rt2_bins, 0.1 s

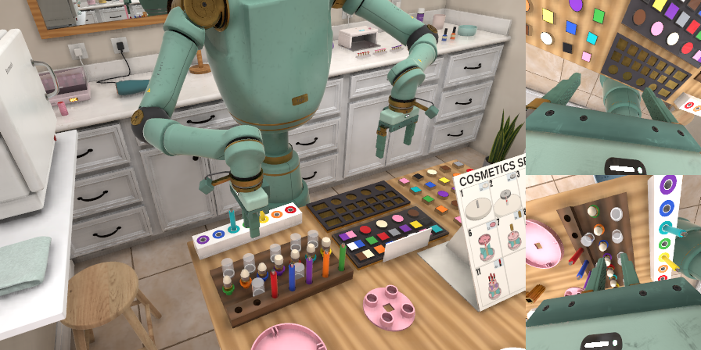R 401 -349 158, -1 0 -100, -98 18 1, 26. L 377 162 171, -1 0 -100, 0 -100 0, 110. Base. Camera 951 -650 713, -71 44 -55, 56 83 -6

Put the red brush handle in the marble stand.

0 144 126 127 128 128 128 194 128 128 128 128 128 128 0 128 128 128
